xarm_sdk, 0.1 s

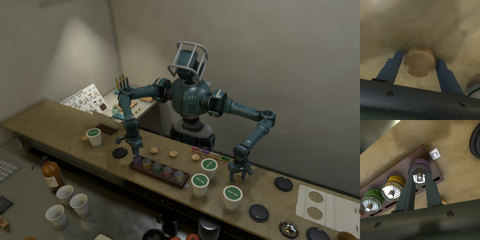R 561 -93 104, 0 -1 -100, -35 -94 1, 19. L 406 468 19, -1 -1 -100, 64 -77 0, 60. Base. Camera 1340 615 1063, -72 -38 -58, -46 89 -2
right.set_servo_cartesian([561.2, -93.2, 104.1, 179.6, 0.1, -20.6])
right.set_gripper_position(144)
left.set_servo_cartesian([406.3, 468.0, 18.9, -179.8, 0.7, 40.0])
left.set_gripper_position(464)
base.move(0.0, 0.0, 0.0)

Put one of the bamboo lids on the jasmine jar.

right.set_servo_cartesian([561.2, -92.3, 133.1, 179.6, 0.1, -20.5])
left.set_servo_cartesian([406.3, 468.1, 17.9, -179.9, 0.5, 40.0])
left.set_gripper_position(311)
base.move(0.2, 0.1, 0.0)
